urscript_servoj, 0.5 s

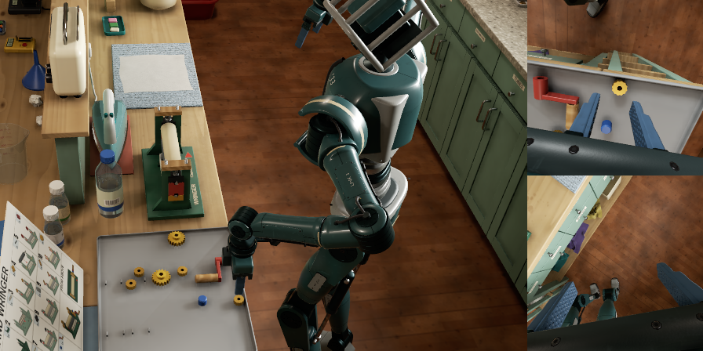R joints 132 75 -106 131 -78 93 -125, 356 -289 1193, 26 1 -96, 0 -100 -1, 110. L joints 90 138 -115 130 -107 70 31, 111 494 940, 0 0 -100, -60 80 -1, 42. Torso joints 486. Base. Camera -415 1521 2286, 33 -68 -65, -86 -50 9
servoj([2.3103, 1.3129, -1.8482, 2.2793, -1.3574, 1.6234, -2.1830]) # right
rq_move(0) # right
servoj([1.5655, 2.4043, -2.0137, 2.2636, -1.8597, 1.2253, 0.5473]) # left
rq_move(158) # left
set_torso([0.486])
set_base([0.000, 0.000, 0.0000])

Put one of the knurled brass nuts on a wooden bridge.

servoj([2.3088, 1.3134, -1.8493, 2.2807, -1.3591, 1.6220, -2.1823]) # right
servoj([1.5331, 2.4030, -2.0342, 2.2445, -1.8641, 1.1720, 0.5971]) # left
set_base([0.000, 0.000, 0.0002])
